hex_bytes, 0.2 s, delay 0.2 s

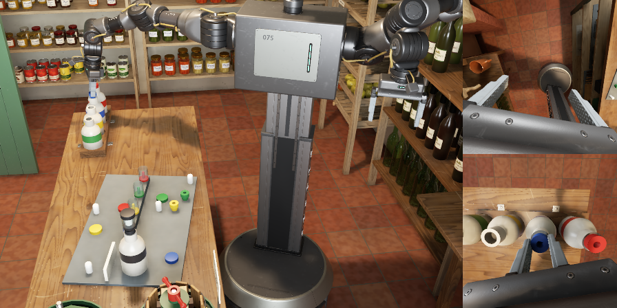R -600 1005 1992, -15 99 -5, -38 -1 93, 30. L 448 684 1206, 0 100 0, -97 0 24, 110. Base. Camera 1187, 0 55 83, 100 -1 0

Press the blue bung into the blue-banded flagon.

7F180185E800800800D8F8097C88237F47FE800000800800800
